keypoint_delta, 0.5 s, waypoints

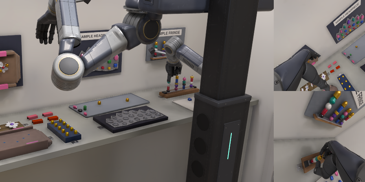R 193 533 1821, 1 100 4, 19 -4 98, 13, tips 17 27 106, 17 66 108, 6 43 73, -10 40 64, -21 38 57. L -285 285 1377, 0 100 0, 57 0 -82, 96, tips 15 12 123, 21 -106 124, 4 -106 125, -13 -107 122, -28 -104 102. Base. Camera 1434, 2 31 95, 100 -6 0

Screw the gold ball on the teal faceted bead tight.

R503498503512501512464501485t500505500i500495500m500500500r500500502l500501502 L501500500499501500499500500 B501500500
